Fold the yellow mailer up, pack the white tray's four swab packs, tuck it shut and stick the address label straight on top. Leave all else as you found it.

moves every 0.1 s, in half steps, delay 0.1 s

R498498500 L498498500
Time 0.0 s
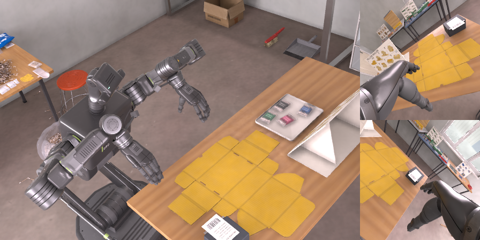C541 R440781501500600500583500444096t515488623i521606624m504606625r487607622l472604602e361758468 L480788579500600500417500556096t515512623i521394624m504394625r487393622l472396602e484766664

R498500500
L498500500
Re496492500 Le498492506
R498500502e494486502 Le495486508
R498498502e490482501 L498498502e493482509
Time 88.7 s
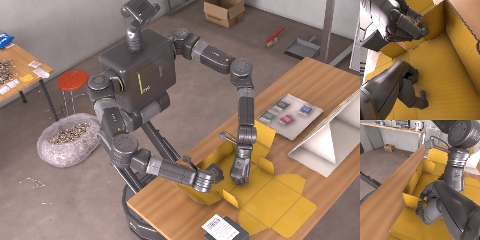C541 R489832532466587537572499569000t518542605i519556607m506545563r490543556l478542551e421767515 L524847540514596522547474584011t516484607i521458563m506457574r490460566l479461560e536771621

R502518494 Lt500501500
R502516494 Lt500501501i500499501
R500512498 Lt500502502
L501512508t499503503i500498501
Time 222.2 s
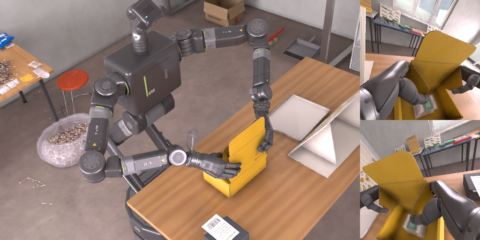C541 R516805528563553557567501425063t516507624i521585625m504585626r488586622l472587609e391775506 L539805549437553444433499574061t516491625i521415625m504416625r487415622l473413609e558751666

Rt500523498i499489500m500494499r500497500l500499500 Lt499497499i500501500
Rt500519498i500491499l500499500
Rt498513499i500494500m500497500r500498500
Rt498508500i500496500m500498500r500499500
Rt497508500r500498500 Lm500501500r500502500l500502500
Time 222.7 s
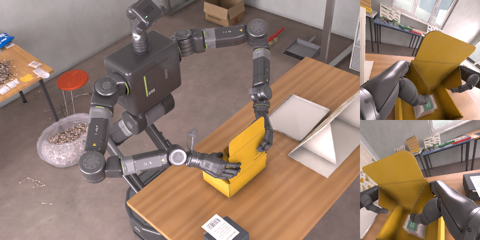C541 R516805528563553556566500425059t517510624i521583625m504584625r487585622l472585609e391776506 L538805549437553444433499574061t515492624i521416625m504416625r487415622l473413609e558751666

Rt498522497i500489499m500494499r500496500l501497501 Lt500498501m500505500r500505500l500506500
Rt500538491i500481497m500490498r500495499 Lr500505500
Rt502545487i500477496m501487497r501493499l501496501 Lt500493500i500502500m499500500r500504500
Rt500543488m501488498r501493499l500497500 Lt501472497i500511499m500502499r500503500l500501500
Rr501493500 Lt502457491i500520497m500508498r500505499
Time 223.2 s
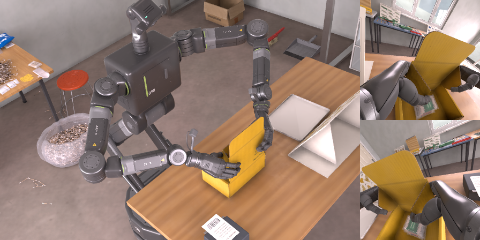C541 R516805528563553556566501425055t519512624i521581625m504583625r487583621l473585609e391776506 L538805549436553444433499575062t516494624i521417625m504419625r487419622l473419609e558751667

Rt496542488r500493500 Lt502452486i500522496m501512497r501507499
Ri500480497l501496501 Lt501462487m500509499
Ri500485498m500494499r500493499 Lt502477489i499516496m500514498r500505500l500506500
Lt502483492i499517495m500513498r500505500l500511500
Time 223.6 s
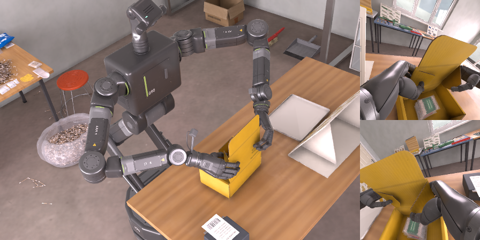C541 R516804528564553556566501425051t519512624i521577624m504579624r488581621l473584609e391776506 L539805549437553444433499574008t517455617i521436623m504429623r488425621l473419609e558751667

Lt502482491i500519494m500511498l500513500
Rt496543487l500498500 Lt503480490i500519494m500508499r500504499l500511500
L498498502t502485494i500515496m500505500r500503500l500507500
Lt501487495i499513496m500504500l500504500
